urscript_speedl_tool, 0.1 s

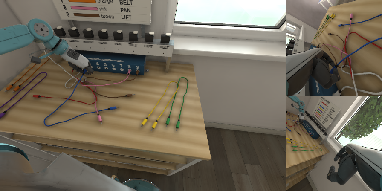R 402 195 106, -15 96 24, -26 -27 93, 10, tips 17 29 106, 18 65 107, 6 44 74. L -283 403 447, -13 96 26, -98 -17 14, 0, tips 18 -36 106, 18 -57 108, 7 -45 63. Base. Camera 450, 0 79 61, 100 0 0

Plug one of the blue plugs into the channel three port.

speedl(in_tool([0.000, 0.000, 0.000, 0.00, 0.00, 0.00]), a=5) # right
rq_move(226) # right
set_thumb([0.000, 0.000, 0.000]) # right
set_index([0.000, 0.000, 0.000]) # right
set_middle([0.000, 0.000, 0.000]) # right
speedl(in_tool([-0.068, -0.017, 0.093, -0.05, -0.02, 0.03]), a=5) # left
rq_move(255) # left
set_thumb([0.000, 0.000, 0.000]) # left
set_index([0.000, 0.000, 0.000]) # left
set_middle([0.000, 0.000, 0.000]) # left
set_base([0.000, 0.000, 0.00])
